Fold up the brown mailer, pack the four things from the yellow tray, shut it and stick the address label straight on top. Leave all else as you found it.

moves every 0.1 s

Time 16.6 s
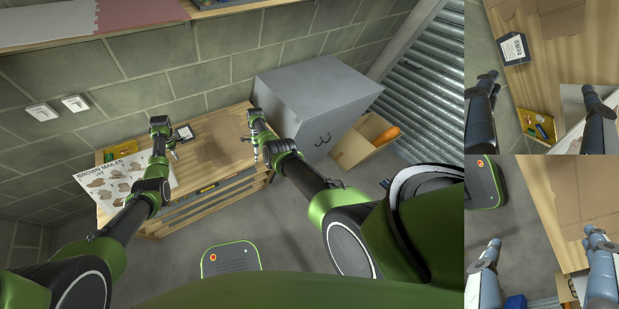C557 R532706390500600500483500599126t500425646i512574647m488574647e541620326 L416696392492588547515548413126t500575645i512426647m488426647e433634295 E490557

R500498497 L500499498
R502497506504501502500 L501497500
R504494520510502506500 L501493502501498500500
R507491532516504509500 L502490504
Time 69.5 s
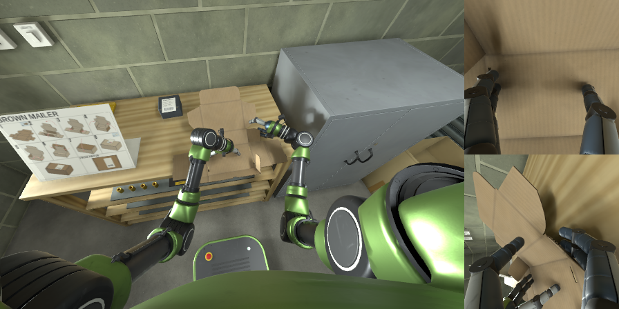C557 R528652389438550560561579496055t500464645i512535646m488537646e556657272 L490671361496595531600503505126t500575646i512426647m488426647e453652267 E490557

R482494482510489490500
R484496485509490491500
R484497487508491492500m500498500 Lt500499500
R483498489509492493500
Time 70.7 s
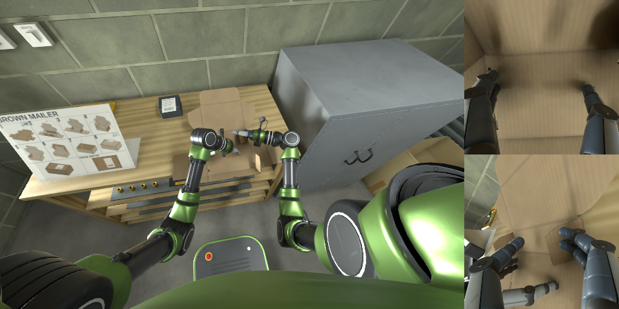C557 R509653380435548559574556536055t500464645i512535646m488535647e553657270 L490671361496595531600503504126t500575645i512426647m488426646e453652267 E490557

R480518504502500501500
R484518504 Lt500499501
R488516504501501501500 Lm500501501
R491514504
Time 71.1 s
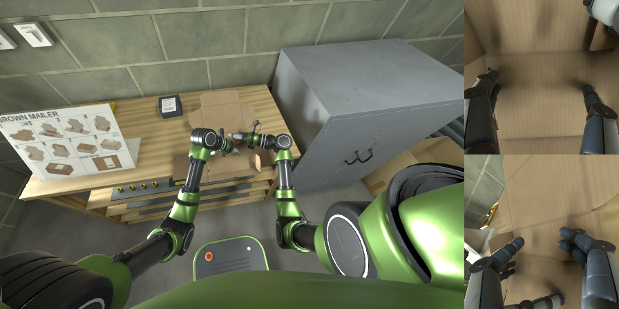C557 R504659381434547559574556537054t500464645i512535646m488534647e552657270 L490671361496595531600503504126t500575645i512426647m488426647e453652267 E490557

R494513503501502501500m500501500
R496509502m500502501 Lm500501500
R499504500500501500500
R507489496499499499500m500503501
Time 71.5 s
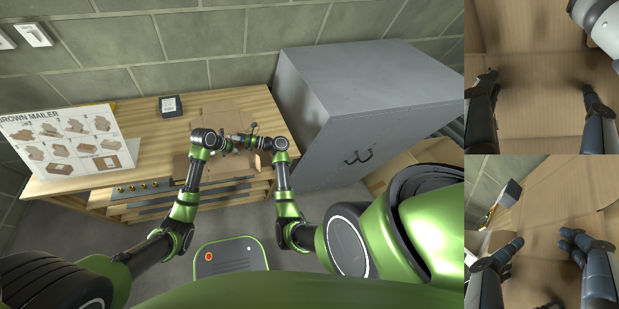C557 R502662382435546561574557536054t500464645i512535646m488533647e552657269 L490671361496595531600503504126t500575645i512426647m488426647e453652267 E490557

R516474493498498498500
R522469493m500503500 Lt500498501
R525473494498499499500
R527481498495502502500
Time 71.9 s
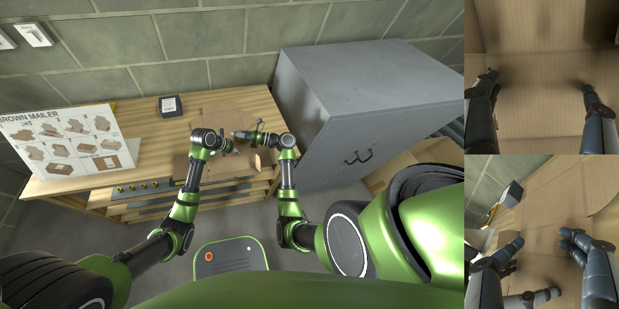C557 R508654380435548559574556537055t500464645i512535646m488536647e553657270 L490671361496595531600503504126t500575646i512426647m488426646e453652267 E490557

R528485502491505505500m500500499
R527490504489507507500 Lm500502501
R523494505489507507500
R520497505490507508500
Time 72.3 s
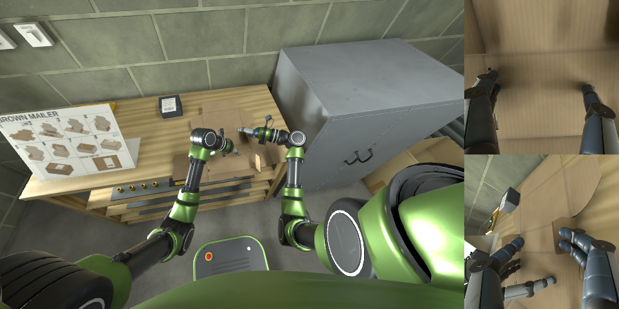C557 R517651381435550558573564526055t500464645i512535646m488536646e554657271 L490671361496595531600503504126t500575646i512426647m488426646e453652267 E490557

R518498506491507507500
R519497503494506505500
R520496501 Lt500498500
R516496499
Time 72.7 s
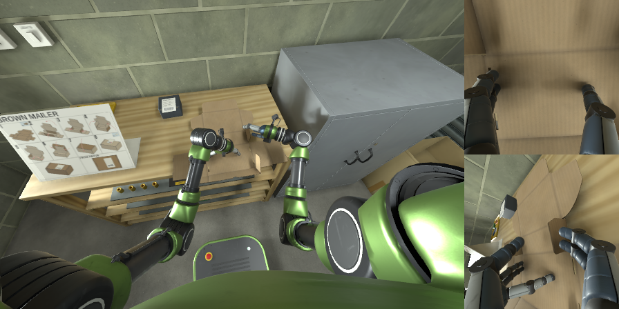C557 R523650382436550558570570517055t500464645i512535646m488536646e556657271 L490671361496595531600503504126t500575645i512426647m488426646e453652267 E490557

hold
R503498499
R500499499500500500500 Lt500498501
hold
hold
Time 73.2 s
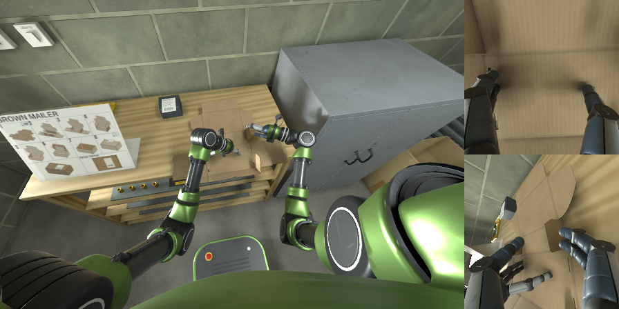C557 R525649382436550558570570516055t500464645i512535646m488536646e556657271 L490671361496595531600503504126t500575645i512426647m488426646e453652267 E490557

R493487481500500503500t500492500i500508500m500507500 L499488491t500490501i500508500m500510501
R488475463500500505500 L500467484t500487500i500512500m500513500
R487465445500499504500t500494500 L497446478502502498500t500487500i500511499m500513500
R490461437500498500500 L492435477506504496500t500489499i500511499m500510499
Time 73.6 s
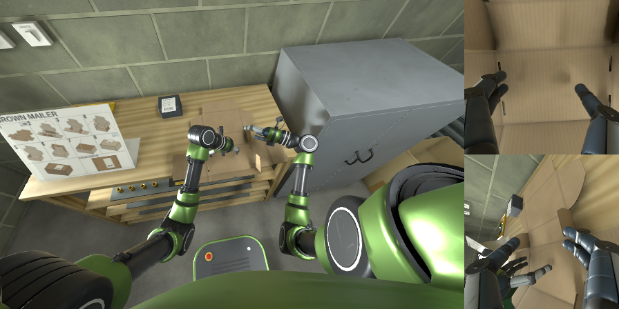C557 R523642370434548558567573516069t500456645i512543646m488542646e555658263 L490661356497595531600502504106t500562645i512439647m488439647e453652266 E490557

R496466437499496492500 L482439480509507493500t500487502i500509502m500509502
R501473442497495485500 L474448486512509491500t500497500i500503500m500502500
R505483452496494479500 L468462494514511489500t500492501i500507501m500506501
R507491462496494476500 L465473500515513488500t500484500i500513500m500513500
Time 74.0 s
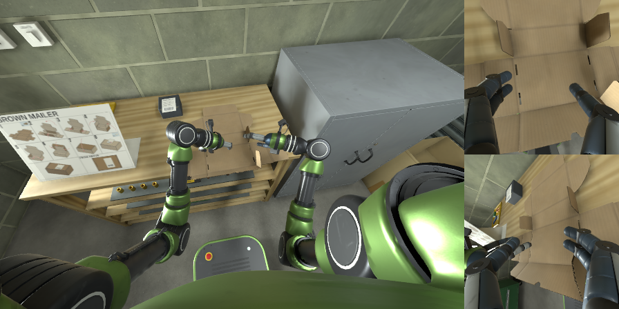C557 R523634353440559554576562518069t500456645i512543646m488542646e553659256 L482645353510590543599492493088t500552646i512447647m488447648e449653266 E490557

R507498471496494475500 L465484503515513488500t500502499i500499499m500500499
R506502478497494475500 L466490506516514488500t500508499i500495499
R502507485497495475500 L468495509516513488500
R498512491497495475500 L469499511516513487500
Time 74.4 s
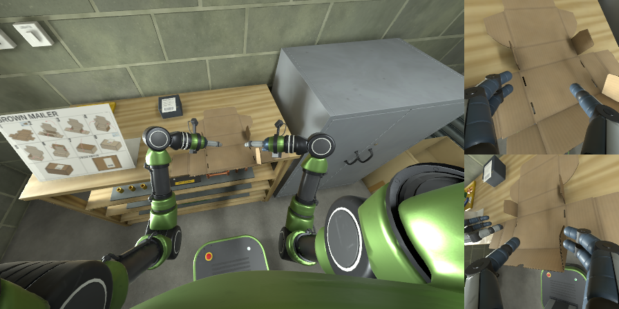C557 R525635346455575548589540521069t500456645i512543646m488542646e554658260 L472641355529579555595482476093t500556646i512446647m488446647e443654262 E490557

R489517499497496475500 L471502514516513487500m500498500
R480523508498497475500 L472506515516513487500
R467529519498498477500 L475508518516513488500
R458535527498499480500 L478510519516513488500
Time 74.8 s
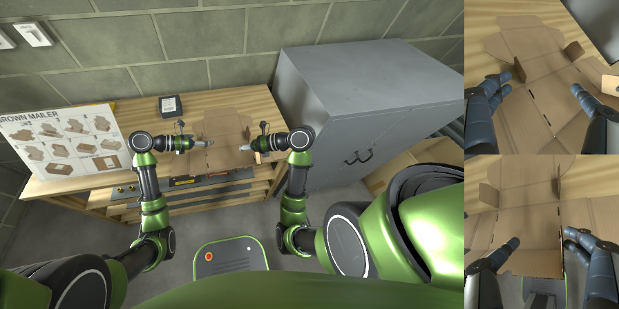C557 R519643350475586545596516523070t500456645i512543646m488543646e552658265 L464643361547563561588475459094t500556645i512445647m488445647e438655260 E490557

R455541533498499484500 L482511522516513488500
R458547535498498486500 L486513524516513488500
R469555533497497487500 L490514527516513488500
R481559528497497487500 L494516529516513488500
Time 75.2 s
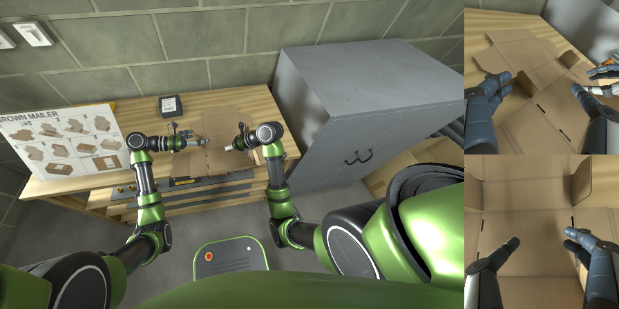C557 R507658360489590542597501525070t500456645i512543646m488543646e548657271 L460647368564545563577472442094t500556645i512445647m488444647e435653264 E490557

R492551519498498490500 L498517530516514488500
R498538510 L501518531516514488500
R500525503 L503518532516514488500
R501518500500500500500 L504518531514514489500
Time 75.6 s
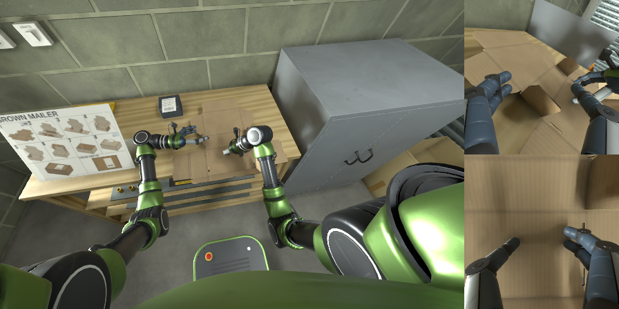C557 R506670364494591541596494526069t500457645i512543646m488543646e547656272 L461652379578525557563474426094t500556645i512445647m488444647e431648275 E490557

L504513522510510492500
hold
Rm500500501
Rt500498501
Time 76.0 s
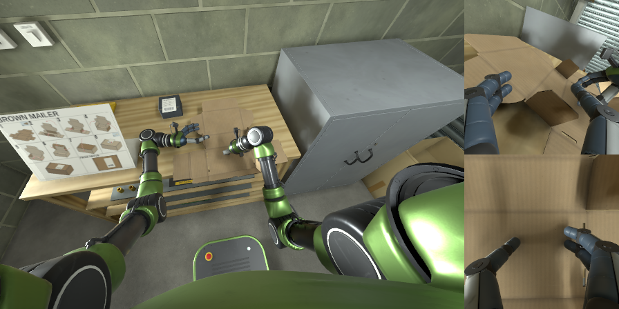C557 R506670365493591541596495527069t500457645i512543646m488543646e547657272 L462655383583517553556476421094t500556645i512445647m488444647e429643285 E490557

hold
hold
L506500500500495500500
R501511499t500498501m500500502 L513500500500490500500
L522500499
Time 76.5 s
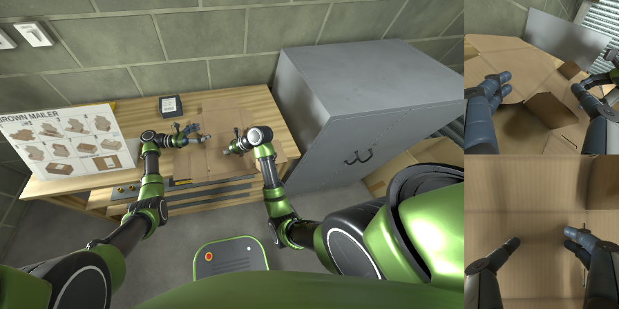C557 R506670365494591541596495527069t500457645i512543646m488543646e547657272 L464655383580517558560476424094t500556645i512445647m488444647e430644283 E490557

Rt500497501 L529500499500497500500
L532500500500503500500
Rt500497501 L533500500500507500500
L526497492500507500500
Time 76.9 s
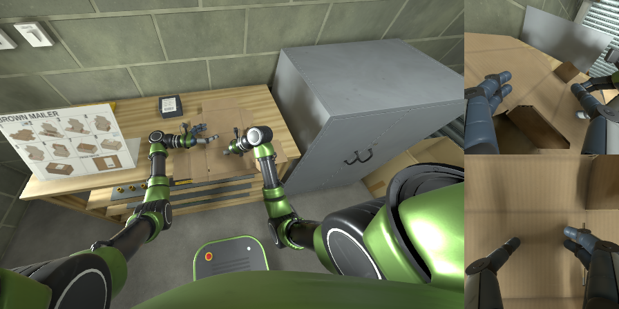C557 R505670365494591541596495526069t500457645i512543646m488543647e547657272 L473655383581517556559476423094t500556645i512445647m488444647e434646281 E490557

Rt500496501 L518492482
L511487474
L508483470
L508483469
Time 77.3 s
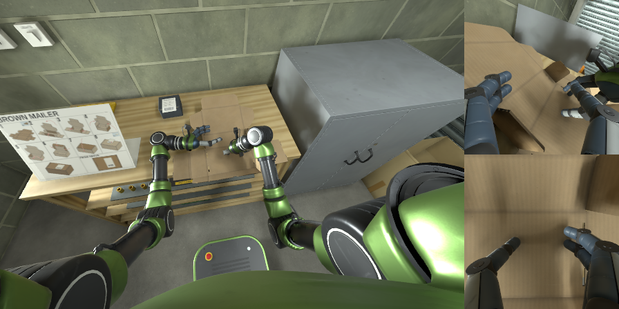C557 R505670365494591541596495526069t500457646i512543646m488543647e547657272 L477651376582517554557476421095t500556645i512445647m488444646e436649276 E490557

L508485468
L509490466m500501500
Rt500495501 L509494465
L508499465
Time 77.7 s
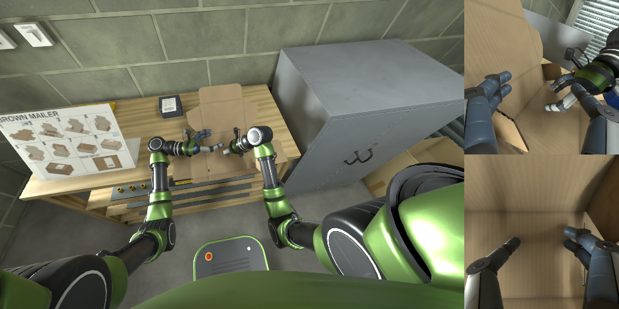C557 R505670365494591541596495527069t500457646i512543646m488543647e547657272 L480647365582517554557477421095t500556645i512445647m488444646e438653266 E490557

L508503465
L508508466
Rt500495500 L508511468m500502500
L506513477
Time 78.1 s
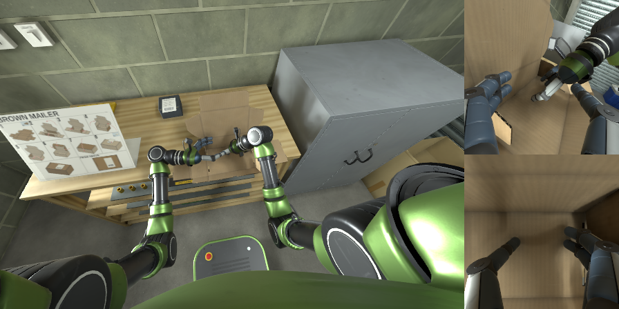C557 R506670365494591541596495527069t500456646i512543646m488542647e547657273 L482649355582517554557477421094t500556645i512445647m488445646e440656256 E490557

L503514487
Rt500495500 L501513495m500501501
Rm500501501 L500514499
hold
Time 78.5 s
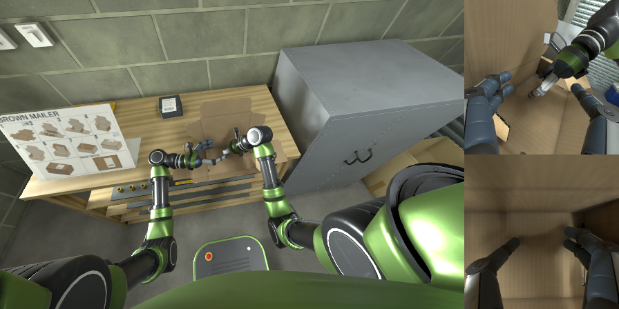C557 R505670365494591541596494526069t500456645i512543646m488542647e547657273 L482651353582517554557480420093t500556645i512445647m488447647e440657253 E490557

Rt500495500 Lm500499500
Rm500502501 L500512500m500498500
Lm500497499
hold
Rt500494501 Lm500496499
R503508497501497500500
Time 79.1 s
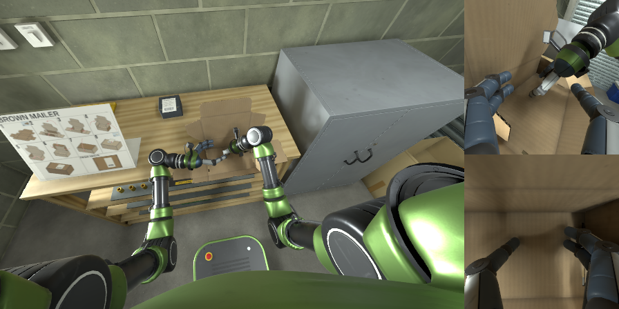C557 R505670365494591541596494526069t500456645i512543646m488542647e547657273 L482651353582518554557482420093t500556645i512445647m488447647e440657254 E490557

R506502492504491501500 Lm500495499
R509496486508485501500m500503501 Lm500495499
R511490482511481501500 Lm500494499
R511484481514480501500t500502500i500497501m500498500
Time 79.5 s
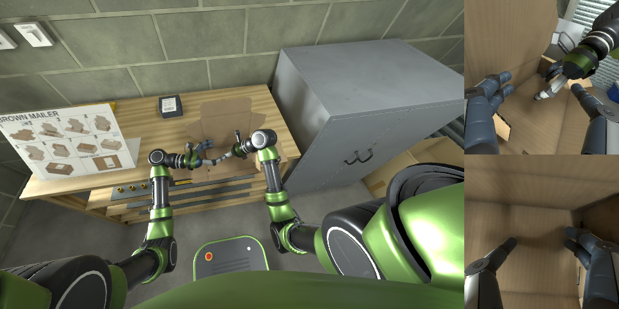C557 R507669362488588546592493537076t500451646i512543646m488544648e549657268 L482651353582518554557482420093t500556645i512445647m488447647e440657253 E490557

R511480482515480502500t500512499i500492500m500491499 Lm500493499
R510480481515481502500t500522497i500485499m500483497 Lm500493499
R509480480515481503500t500501499i500503500m500502499
R508480478515482504500 Lm500493498
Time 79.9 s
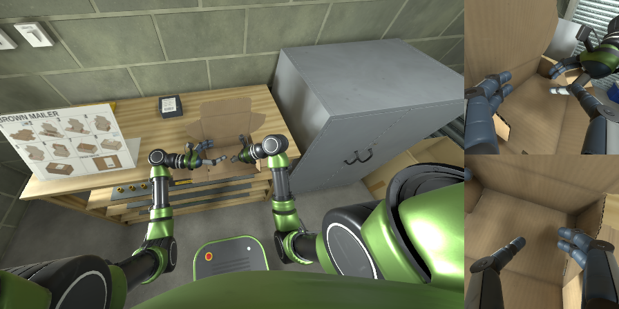C557 R510662356475579556583488555051t500466645i512534646m488533646e551658260 L482651353582518554557482420094t500556645i512445647m488446647e440657253 E490557

R508480476516482504500t500490501
R506478471516483506500
R503477463517484508500
R497479457516485509500 Lm500493498
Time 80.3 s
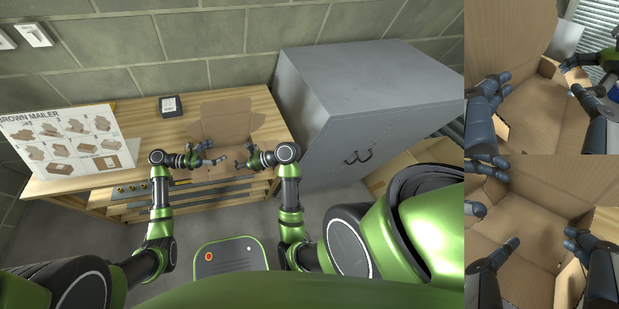C557 R512655347459566563572481567070t500456646i512543647m488542646e552659250 L482651353582518554557482420094t500556645i512445647m488446647e440657253 E490557

R490484453514484510500 Lm500492498
R484491455513482508500
R481498461513481505500 Lm500492499
R479505467514481502500
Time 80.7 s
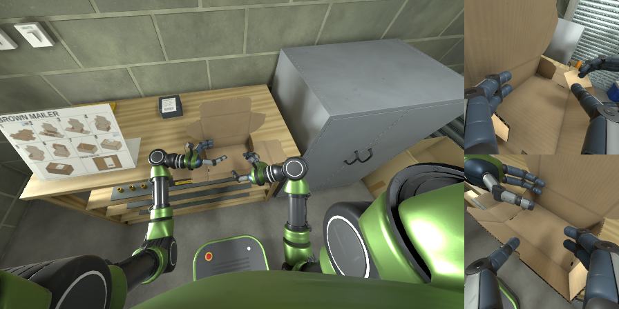C557 R508651333442552563561476576070t500456646i512543647m488542646e552657235 L483651353582518554557482420094t500556645i512445647m488445646e440657253 E490557

R477509471516483501500
R475513472518486500500
R473517471521490500500
R471520473522496500500
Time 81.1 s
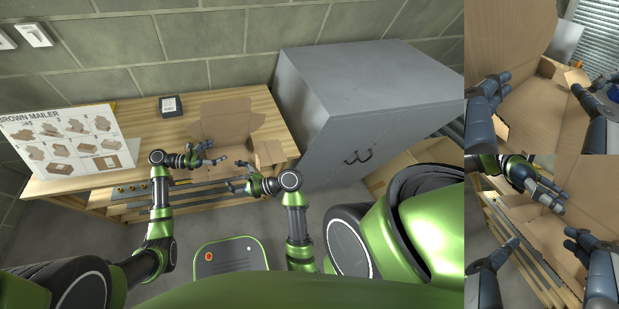C557 R500654324431539561548462579070t500456646i512543647m488542646e555654223 L483651353582518554557482420095t500556645i512445647m488444647e440657253 E490557

R470522477521504500500 Lm500494498
R472520486519510500500
R476518496517516500500
R480513507514519501500
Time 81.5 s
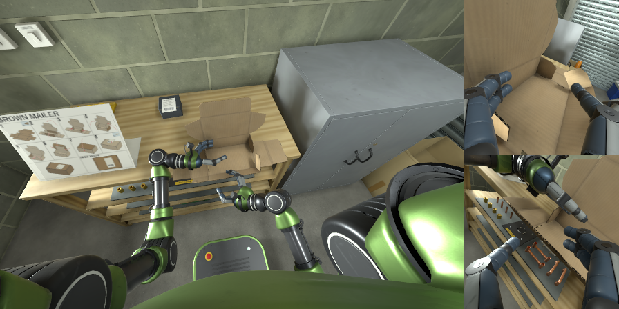C557 R492660319436525573553446565070t500456646i512543647m488543646e570647212 L483651353582518554557482420094t500556645i512445647m488444647e440657253 E490557

R482509515512521502500
R485501518510518503500
R489492517507512503500 Lm500494499
R492485515505506502500
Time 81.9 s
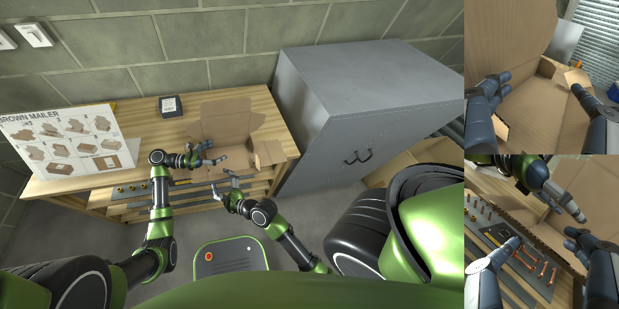C557 R487661323451514586565440547070t500456646i512543647m488543646e582647219 L482651353582518554557482420094t500556645i512445647m488444647e440657253 E490557

R494482514505504500500
R495483515506503497500
R495484516508503495500
R494485518507501494500
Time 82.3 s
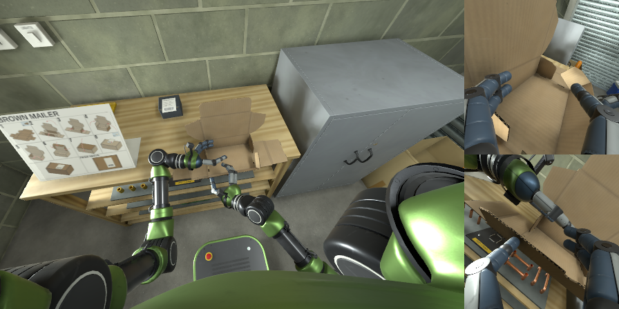C557 R486656328455510589566436540070t500455646i512543647m488543646e580649223 L483651353582518554557482420095t500556645i512445647m488444647e440657253 E490557

R494487520506499494500t500501500
R494490521503497495500
R495494519501497497500
R496497515499497498500
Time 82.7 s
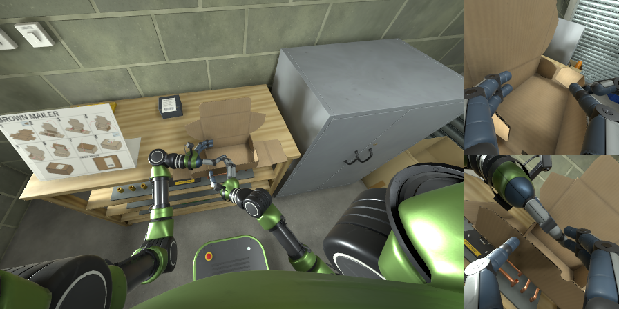C557 R485652333454508588561430538072t500455646i512543647m488545646e575652226 L482651353582518554557482420091t500553646i512445647m488445647e440657253 E490557

R497499510499498499500t500502500m500498501 Lt500505499
L499512500498500496500
Rt500503500m500497501 L499513500501500497500t500508499
L499515500505500497500t500509499
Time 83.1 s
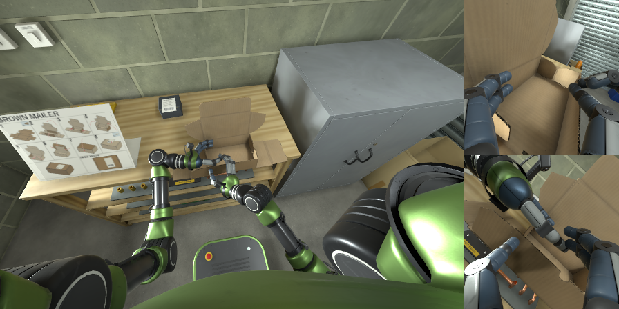C557 R484651335453509588560430539072t500455646i512543647m488545646e573653227 L482651353582517555557484420091t500554646i512445647m488445647e440657253 E490557

Rm500496501 L499515500507500497500m500493498
Rt500503500 L499516501508500497500t500505499
Rm500499500 L498516502508500498500t500499500
Rt500503500m500501500 L498516502509500498500t500497500
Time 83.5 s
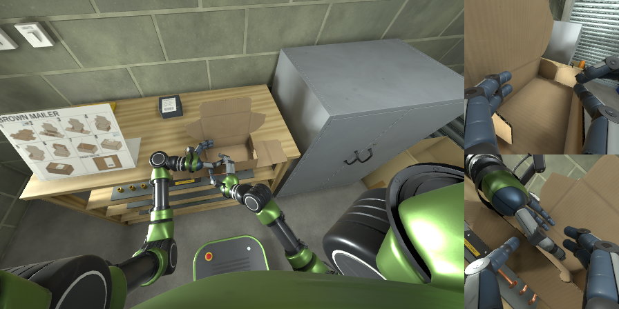C557 R484651335452509587560430540070t500456645i512543647m488542647e572653227 L483653353582511557557495418098t500560645i512445647m488445647e440657252 E490557

Rm500501499 L498515503509500499500t500496501
L499514503507500498500m500492498
L500513503
L501511502501501498500m500495499
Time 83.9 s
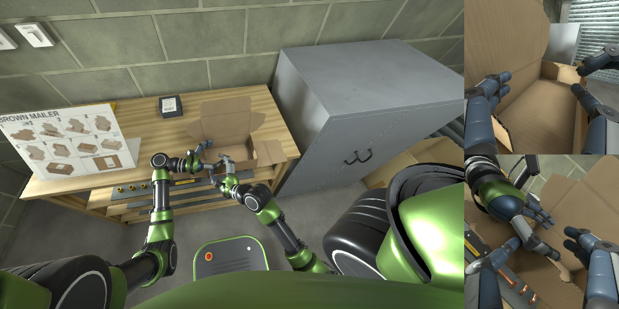C557 R484651335452509587560430540069t500457645i512543647m488543646e572653228 L482654353581507558558504418096t500556646i512445647m488441646e441657251 E490557

L501510501503501498500
L501507501505501498500m500499500
Rt500501500 L501505500506501498500
L501505500506501499500m500502501
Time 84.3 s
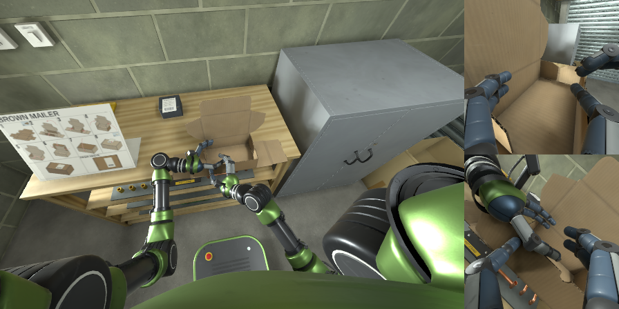C557 R484652335452509587560430540069t500457645i512543647m488543646e573653227 L483653353582506557557505418096t500556646i512445647m488439645e441657251 E490557

L501505500t500501500m500503501
Lm500504501
L501506500504500498500t500502499m500504501
Rt500500501 Lm500504501
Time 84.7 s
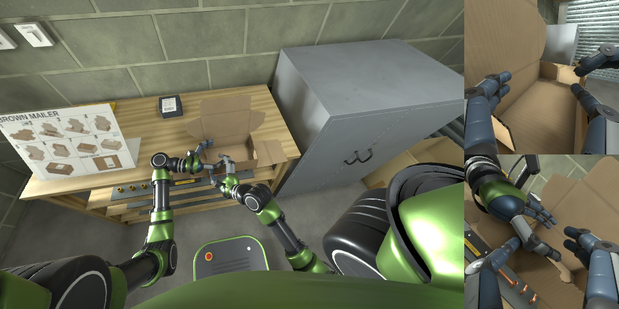C557 R484651335452509587559430540069t500457645i512543647m488543646e573653227 L483653352582505557557507418096t500556646i512445647m488442646e441657251 E490557

hold
Lm500504501
R499501503
Lt500502500m500503500
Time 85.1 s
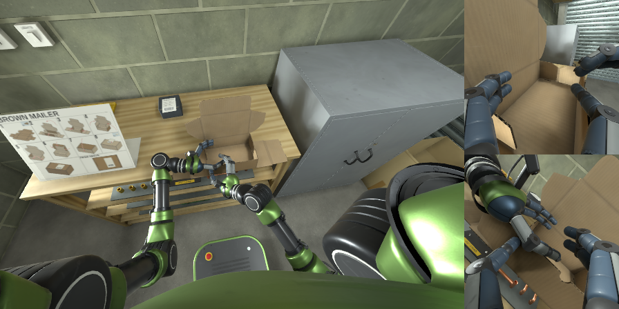C557 R484651335452510587559430540070t500456646i512543647m488543646e573653227 L483653352582505557557507418094t500556645i512445647m488444647e441657251 E490557

R501501503502497499500
R506502504504491496500
R510502504507485494500
R514502503508482492500
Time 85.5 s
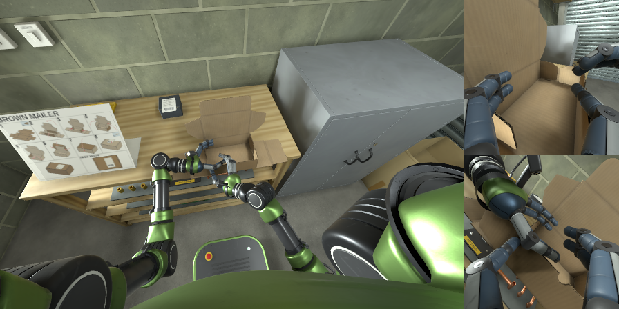C557 R485652335446509584554427543070t500455646i512543647m488543646e570653225 L483653352582505557557508418094t500557645i512445647m488446647e441657250 E490557

R515501501509480492500t500501499
R515501500509479491500 Lm500499500
R516501500510479491500
R516501501510479491500
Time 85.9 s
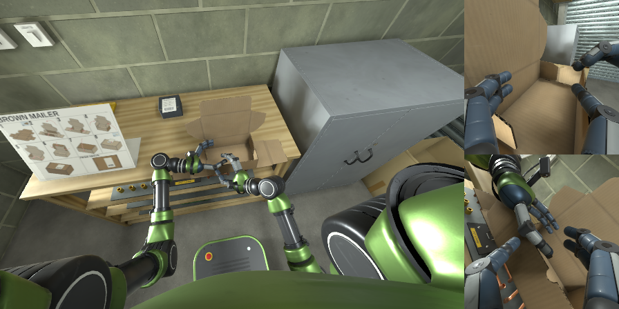C557 R490652335429507570537419545069t500457645i512543647m488543646e562654224 L483653352582505557557508418095t500557645i512445647m488445647e441657250 E490557

R517501501510479491500
R518501502510480492500 Lt500500501
R519502502511480492500
R521502502512480493500
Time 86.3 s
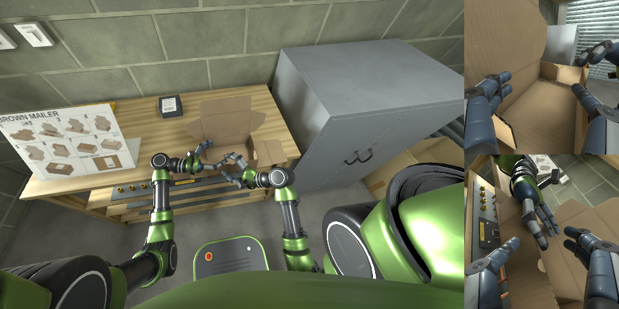C557 R495653335416507554519411542069t500456645i512543647m488543646e555656230 L483653352582505557557508418095t500557646i512445647m488445647e441657250 E490557

R523502502513480494500
R526502503514481495500 Lm500499500
R530503503515482497500
R536504504517483500500 Lt500499499
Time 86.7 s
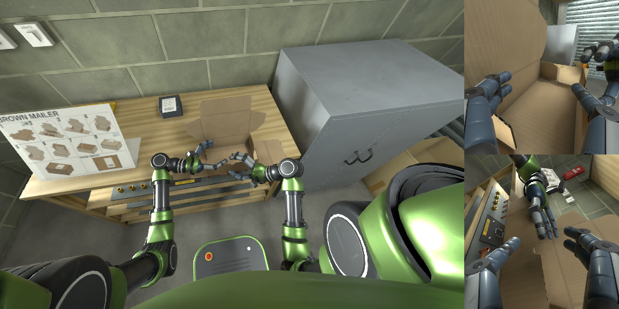C557 R502653335407506536506405530069t500456645i512543647m488543646e552657238 L483653352582505557556508418095t500557646i512445647m488444647e441657250 E490557

R544506504518486504500
R554510505518490508500
R561514506516496512500
R566517507513502515500
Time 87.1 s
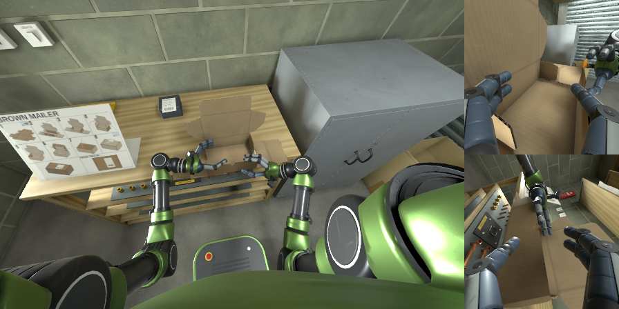C557 R518655337403494524510401513069t500456645i512543647m488543646e550658245 L483653352582505557557508418095t500556645i512445647m488444647e441657250 E490557

R567519506509508516500
R566521506504513516500
R562522506498517515500 Lm500501500
R555522507493518513500
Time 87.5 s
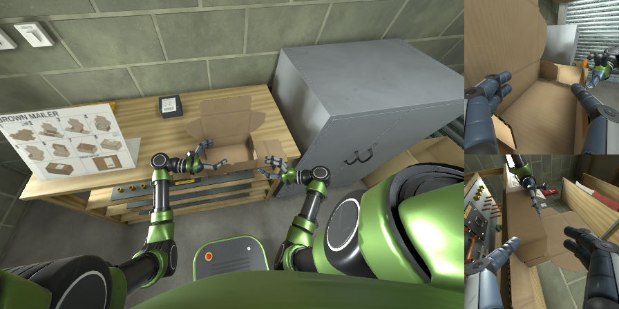C557 R539661339409475532527404504069t500456645i512543647m488543646e549659248 L483653352582505557557508418095t500556645i512445647m488444647e441657250 E490557

R547520507489517512500
R539518508486516512500 Lt500501501
R532516508484514513500
R528514509484513514500
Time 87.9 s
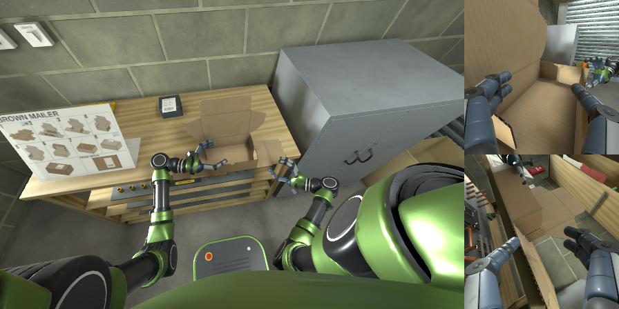C557 R553667341420469551541409510069t500456645i512543647m488543646e549659249 L483653352582505557557508418095t500557646i512445647m488444647e441657250 E490557

R524512510484512515500
R522512510485511516500
R520511511485511517500
R519511511486510517500 Lt500499500
